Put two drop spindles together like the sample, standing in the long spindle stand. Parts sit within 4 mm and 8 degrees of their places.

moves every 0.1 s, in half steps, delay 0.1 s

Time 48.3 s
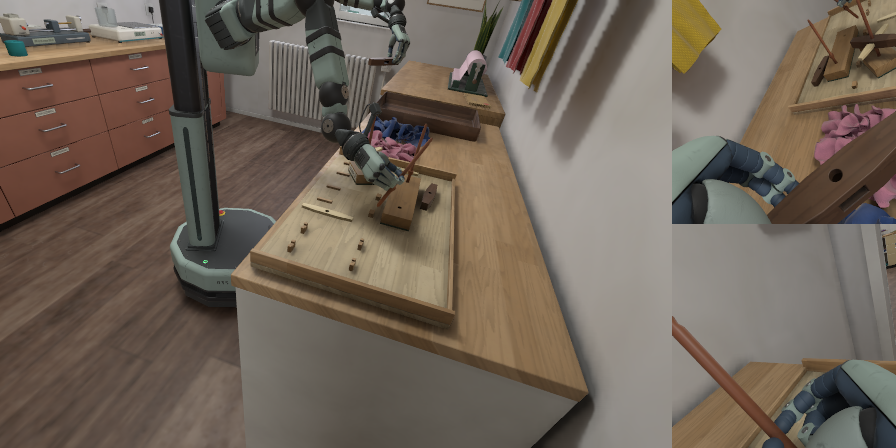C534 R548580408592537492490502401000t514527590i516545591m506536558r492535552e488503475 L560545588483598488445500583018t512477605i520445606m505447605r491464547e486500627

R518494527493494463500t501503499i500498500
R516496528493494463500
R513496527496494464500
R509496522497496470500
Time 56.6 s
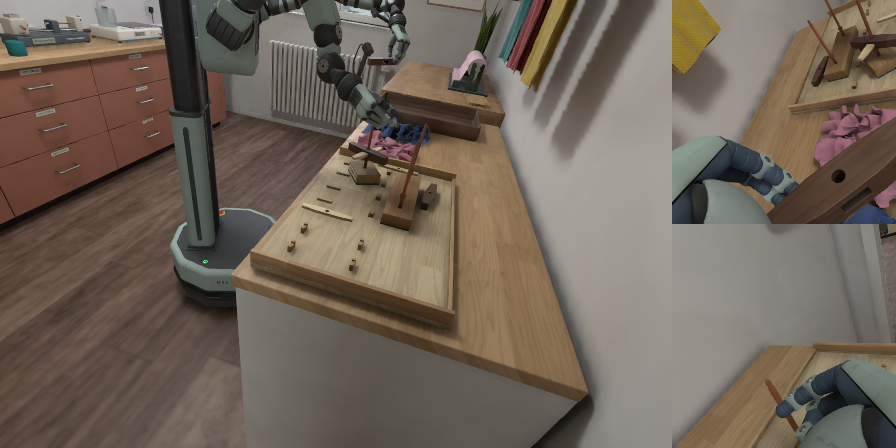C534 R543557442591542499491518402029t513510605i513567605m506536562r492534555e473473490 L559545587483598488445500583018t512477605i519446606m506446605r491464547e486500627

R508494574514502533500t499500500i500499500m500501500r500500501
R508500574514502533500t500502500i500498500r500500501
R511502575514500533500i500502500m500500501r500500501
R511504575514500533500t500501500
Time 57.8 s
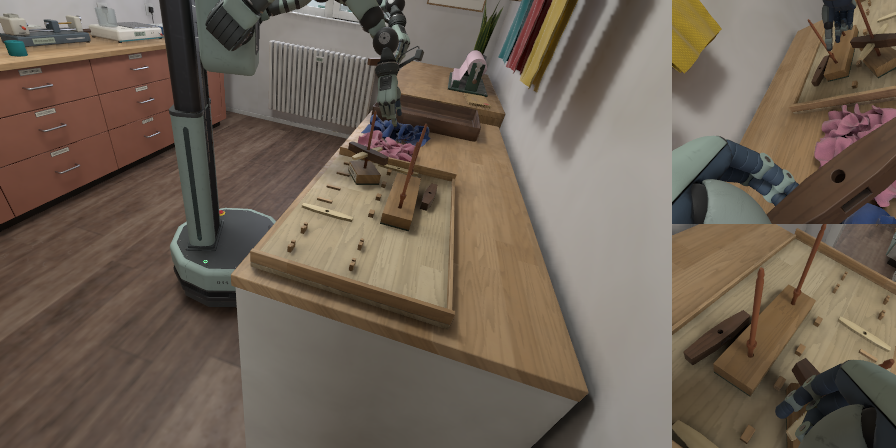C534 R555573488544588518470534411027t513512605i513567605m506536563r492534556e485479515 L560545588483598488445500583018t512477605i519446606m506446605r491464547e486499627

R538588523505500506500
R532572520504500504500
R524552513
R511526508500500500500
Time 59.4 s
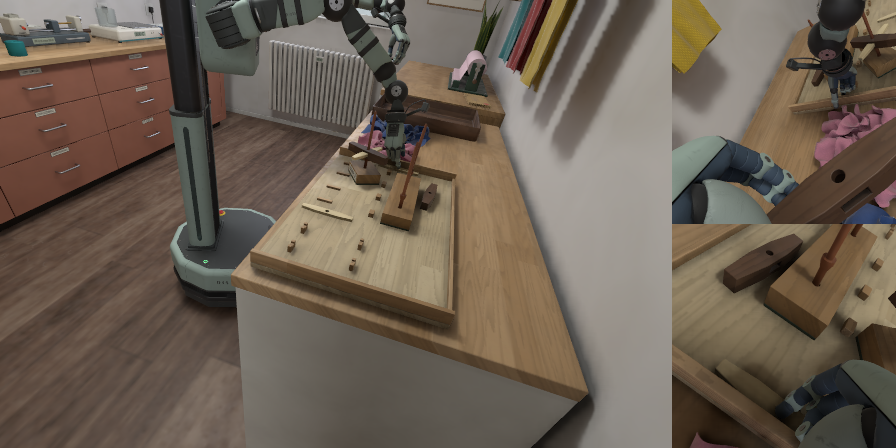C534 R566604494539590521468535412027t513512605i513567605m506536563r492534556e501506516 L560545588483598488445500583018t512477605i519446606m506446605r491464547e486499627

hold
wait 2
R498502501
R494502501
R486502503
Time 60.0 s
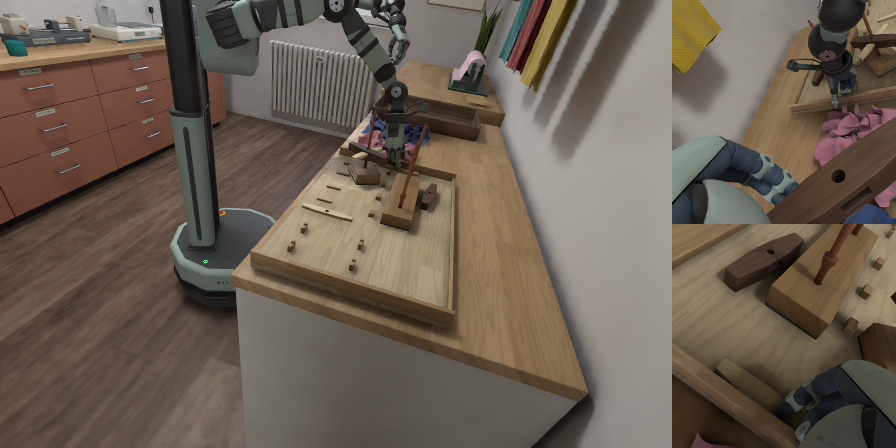C534 R566605494539590521468535412027t513512605i513567605m506536563r492534556e501507516 L560545588483598488445501583018t512477605i519446606m506446605r491464547e486499627

R476502505i499500500
R465502506
R462502508
R460502509i499502500
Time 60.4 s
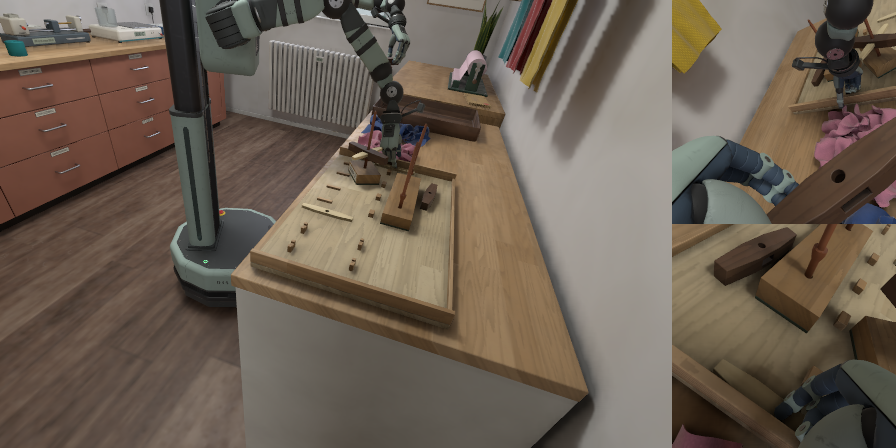C534 R561605496539589521468535412026t513512605i513565605m506536563r492534556e499503516 L560545588483598488445500583018t512477605i519446606m506446605r491464547e486499627

R460502509i499503500
R461502506
R461502506i499504500
R462502508
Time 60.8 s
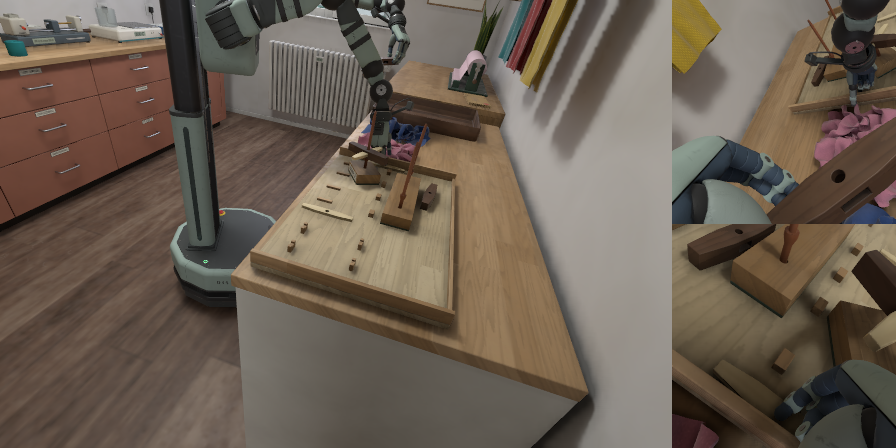C534 R555605497539589521468535412026t513512605i513565605m506536563r492534556e498499516 L560545588483598488445501583018t512477605i519446606m506446605r491464547e486499627

R460502509i499504500
R460502509i499504500
R459502507i499504500
R460502509i499504500
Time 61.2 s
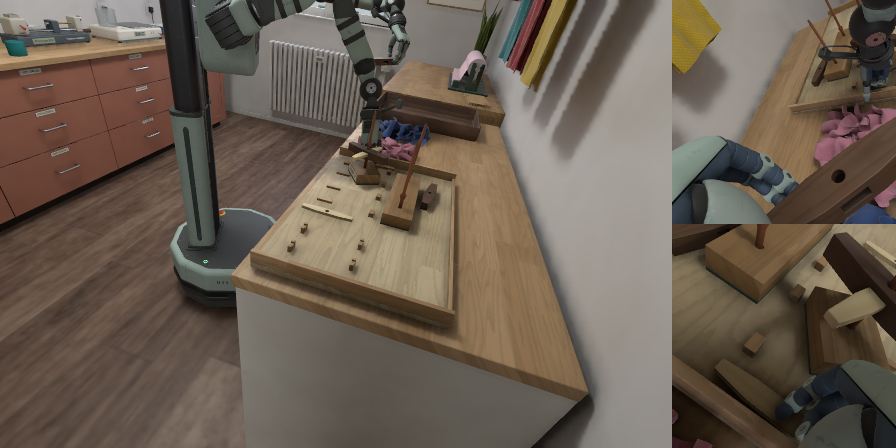C534 R546605499540589521468535412027t513512605i513566605m506536563r492534556e496494516 L560545588483598488445501583018t512477605i519446606m506446605r491464547e486499627

R460504509i499504500
R462502508i499504500
R461502506
R463502507i499504500
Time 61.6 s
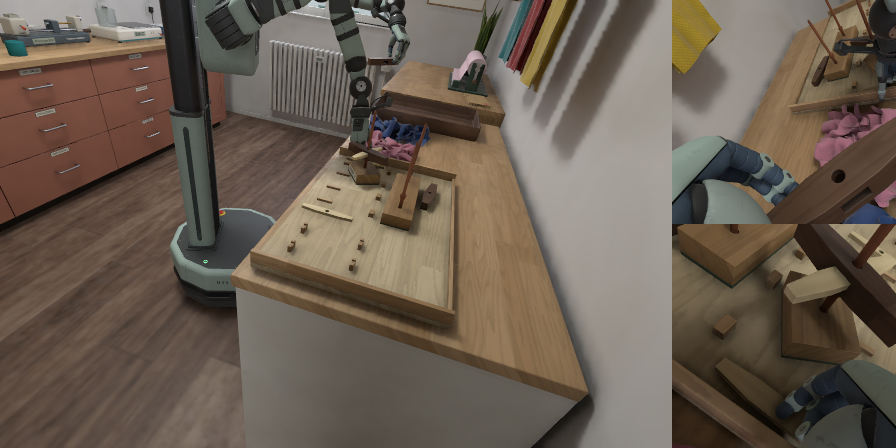C534 R539605501539589521468535412027t513512605i513566605m506536563r492534556e494492517 L559545588483598488445501583018t512477605i519446606m506446605r491464547e486499627

R466502508
R468502507
R470502506
R472502507
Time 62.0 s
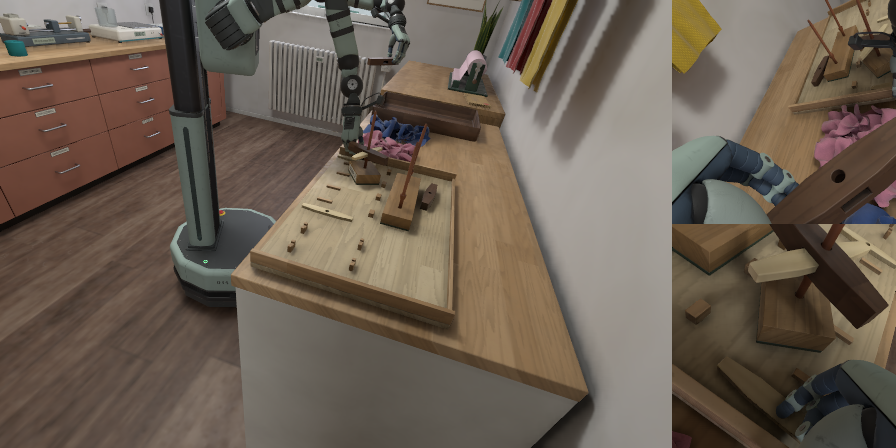C534 R533605502539589521468535412027t513512605i513567605m506536563r492534556e493490517 L560545588483598488445501583018t512477605i519446606m506446605r491464547e486499627

R472502507
R472502507i499503500
R474502506
R479502506
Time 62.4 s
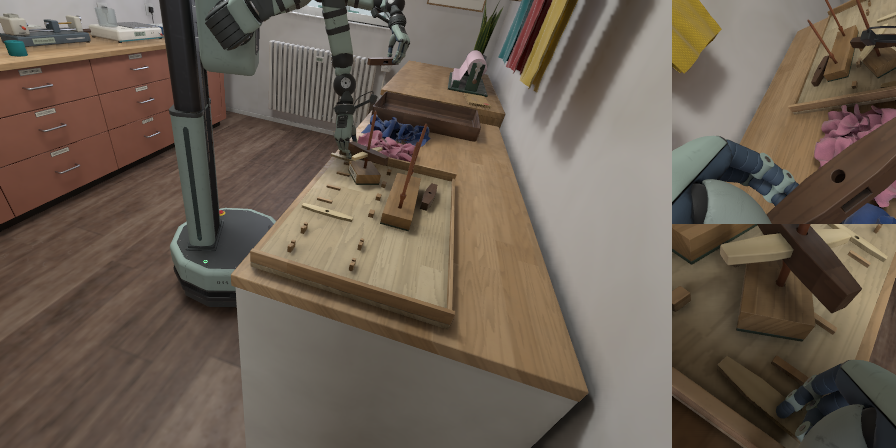C534 R527605504539589521468535412027t513512605i513567605m506536563r492534556e492488518 L560545588483598488445501583018t512477605i519446606m506446605r491464547e486499627

R484502504
Ri499502500
hold
R498502501
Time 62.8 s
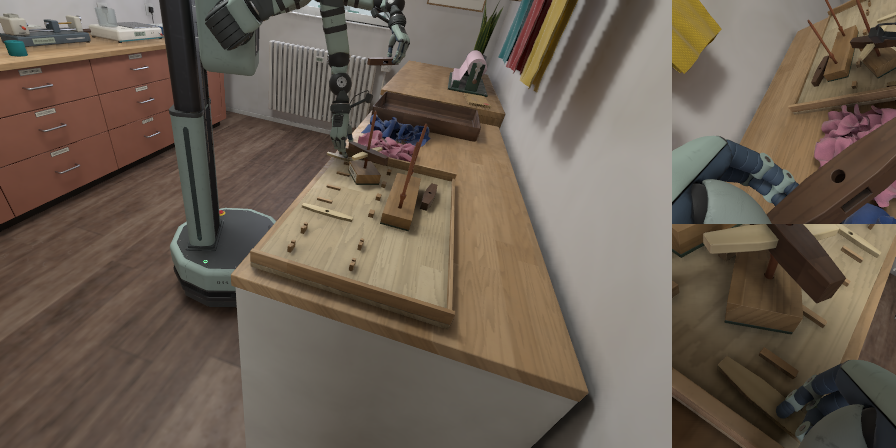C534 R524605505539590521467535412027t513512605i512567605m506536563r492534556e492488518 L560545588483598488445501583018t512477605i519446606m506446605r491464547e486499627

hold
R498498501500500500500i499502501
R498492501
R496474500497500499500
R493452499495502498500
R484446499489502496500i501498500
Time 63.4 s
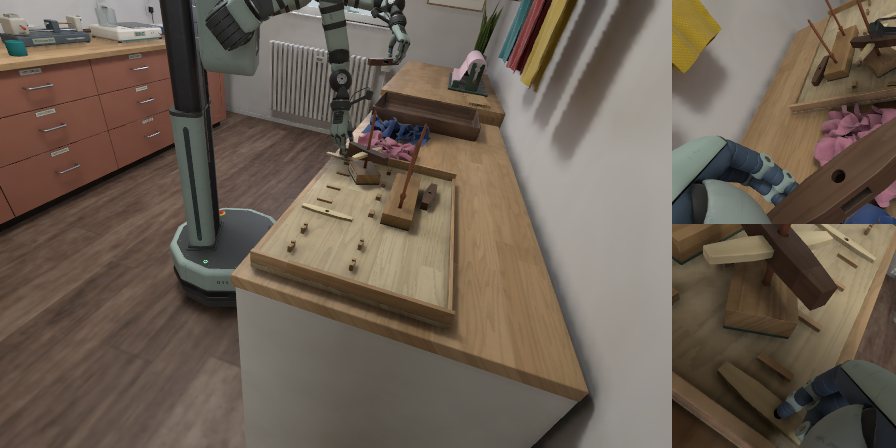C534 R524602505539590520467534412028t513512605i512569606m506536563r492534556e490486519 L560545588483598488445500583018t512477605i519446606m506446605r491464547e486500627

R473456500479502490500i501498499
R466474499471504487500i501498499 Lt503471488m499514494
R463490498470504488500
R464510500470504488500e512544565
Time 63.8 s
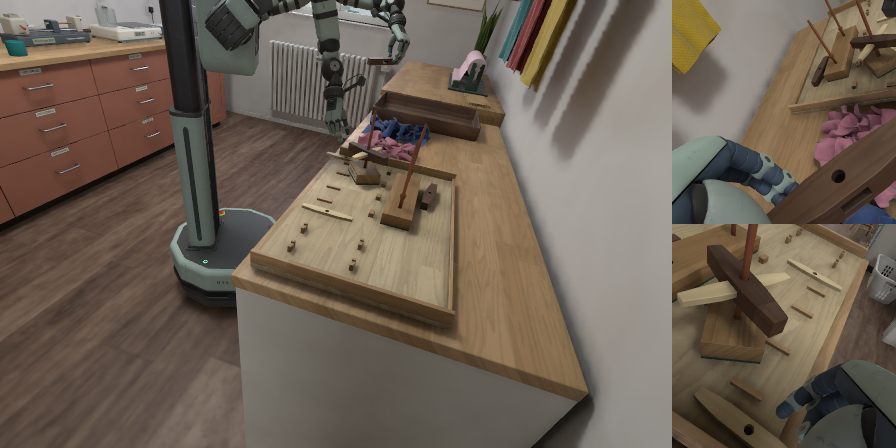C534 R518594504546589502467519408027t513512605i513567605m506536563r492534556e484482532 L559545588483598488445501583018t512477605i519446606m505446605r491464547e486500627

R464530500469504486500e528570557
R469538500472502489500e533580548
R476534501478502491500e529572532
R482522500486502494500e520552517
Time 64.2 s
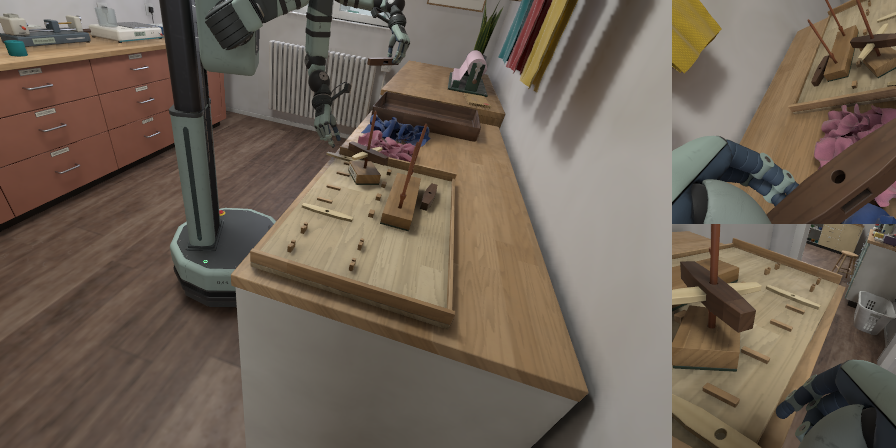C534 R512600503552584484466503406027t513512605i513567605m506536563r492534556e489493540 L560545588483598488445501583018t512477605i519446606m505446605r491464547e486500627

Re509524504
R496500500499500498500
hold
R497500499
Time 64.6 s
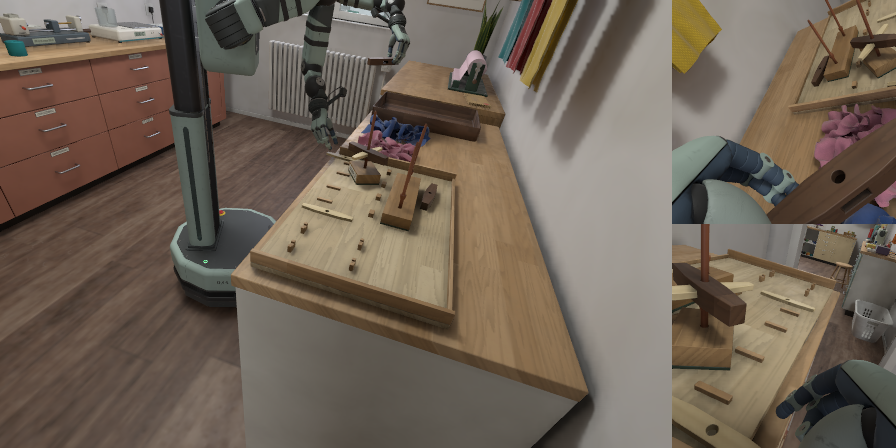C534 R511602503554582480465500406027t513512605i513567605m506536563r492534556e491499542 L559545588483598488445501583018t512477605i519446606m505446605r491464547e486499627

Ri500501500
Rt500495501i500505501
Rt500490501i500513501
Rt500483500i500519499
Rt500483498
hold
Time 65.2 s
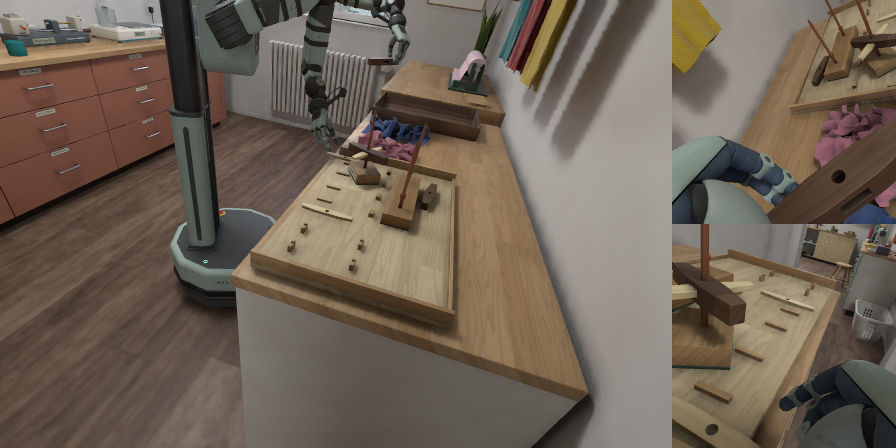C534 R511602503554582480465500406043t513502606i512579606m506536563r492534556e491500543 L560545588483598488445501583018t512477605i519446606m505446605r491464547e486499627

Rt500493498i500504499
hold
hold
hold
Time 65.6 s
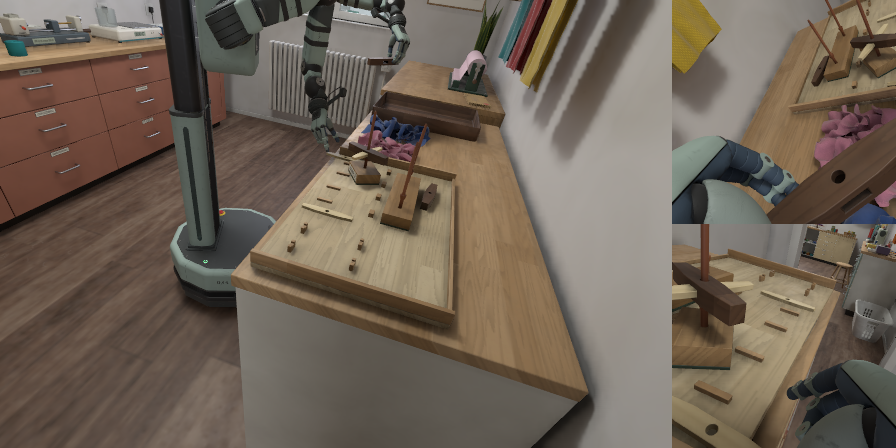C534 R511602503554582480465500406060t513490603i512589604m506536563r492534556e491500543 L560545588483598488445501583018t512477605i519446606m505446605r491464547e486499627

Rt500507501i500497501
Ri500495501e506504490
hold
Ri500496500
Ri500498500
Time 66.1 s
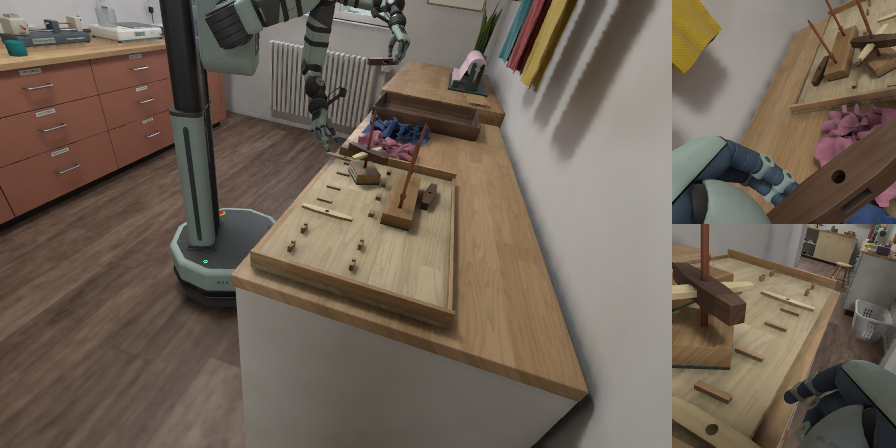C534 R511602503554582480465500406051t513497604i512584605m506536563r492534556e492500541 L560545588483598488445501583018t512477605i519446606m505446605r491464547e486499627

Rt500503498i500496498e504502491
Rt500507493i500494494
Rt500510489i500491490e507504487
R499498498t500511488i500491488
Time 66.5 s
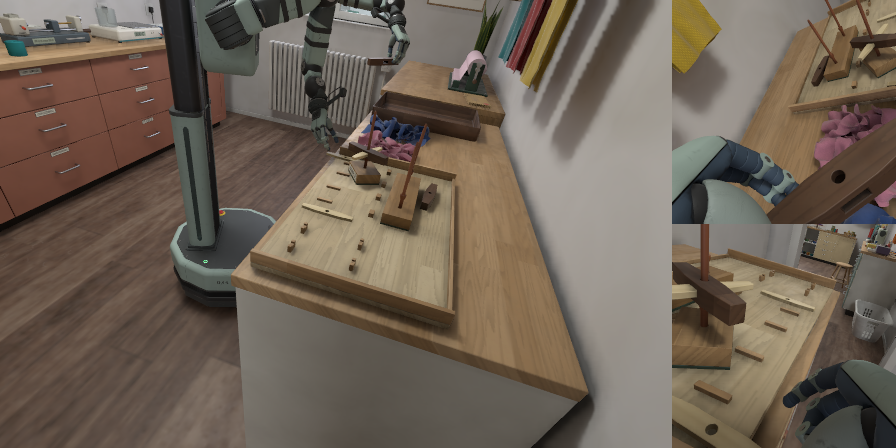C534 R511602503554582480465500406039t513504599i513575600m506536563r492534556e493500540 L560545588483598488445501583018t512477605i519446606m505446605r491464547e486500627

Rt500505496i500497498
Ri500499500m500500498r500500498
Rt500500498i500499497m499500500r500500499
Rt500502496i500497495
Rt500502497m500500501r500500501
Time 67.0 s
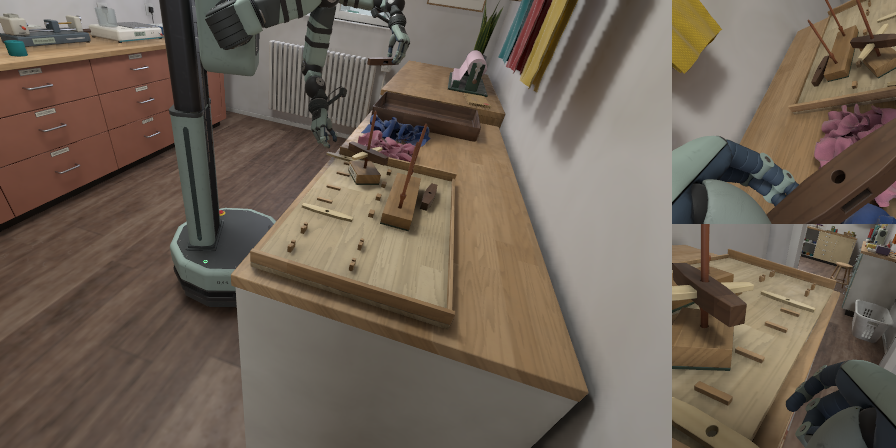C534 R511602503554582480465500406032t513509594i513570595m505536562r492534555e493500539 L560545588483598488445501583018t512477605i519446606m505446605r491464547e486500627

Ri500500501
Ri500499500
hold
Rt501504500i501497499
Rt501506500i501496500e506504490
Ri501495500
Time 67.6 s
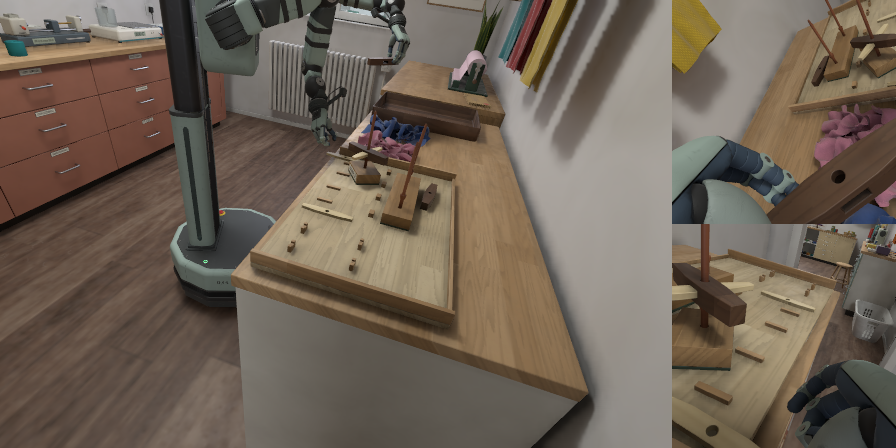C534 R511602503554582480465500406026t513512591i513567591m505536563r492534556e493500539 L560545588483598488445501583018t512477605i519446606m505446605r491464547e486500627

Ri500495500
hold
Ri500498500
Rt500501500
hold
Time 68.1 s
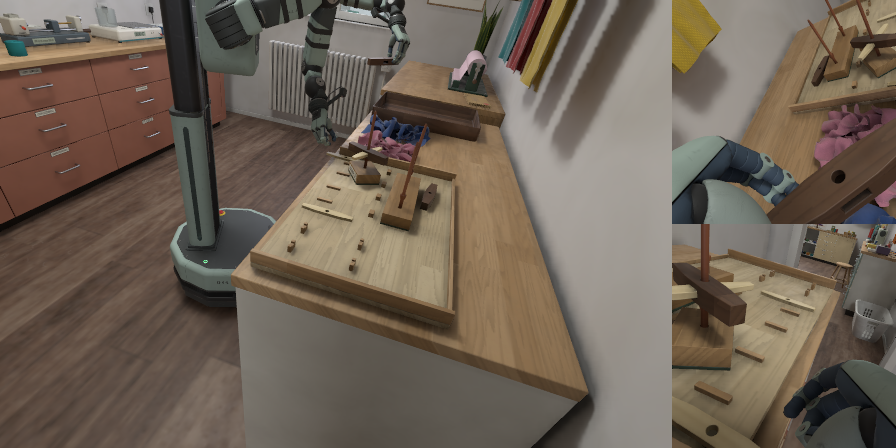C534 R511602503554582480465500406018t514518591i514561591m505536563r492534556e494500538 L560545588483598488445501583018t512477605i519446606m505446605r491464547e486500627

Rt500500499i501497499m500500499r500500499
Ri500499500m499500500r500501500
Rm499500500r500501500e504502491
Ri500501500m500500501r500500501
Rt500501500i500501500m501500500e507504487
hold
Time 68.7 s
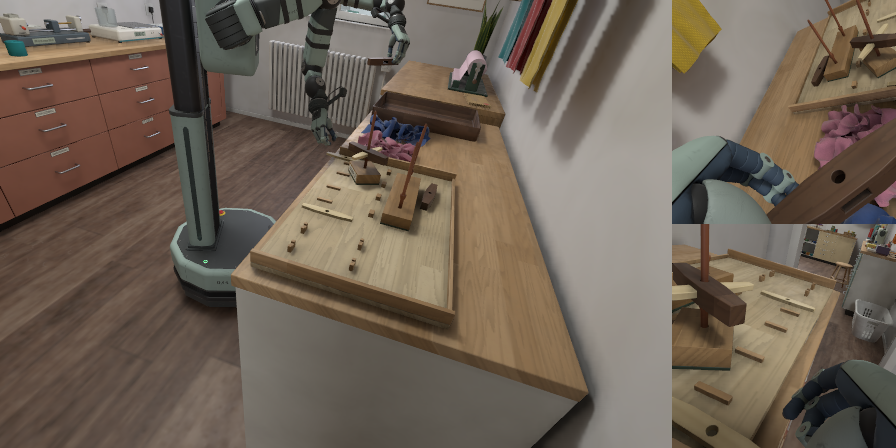C534 R511602503554582480465500406018t514517590i514560591m505536562r492534555e494501537 L560545588483598488445501583018t512477605i519446606m505446605r491464547e486500627

hold
R497498499
hold
Li499516494m499514493
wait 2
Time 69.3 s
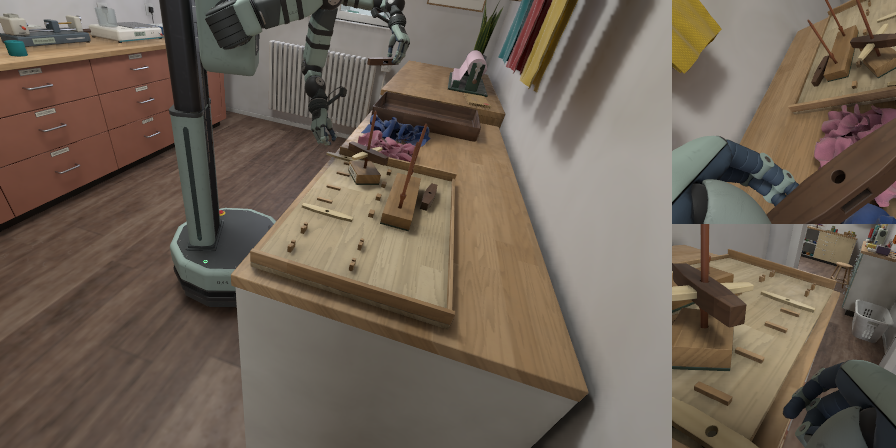C534 R511602503554582480465500406017t514519590i514560591m506536562r492534556e495501536 L560545588483598488445501583018t512477605i519446606m505446605r491464547e486500627

hold
hold
R499500498
hold
hold
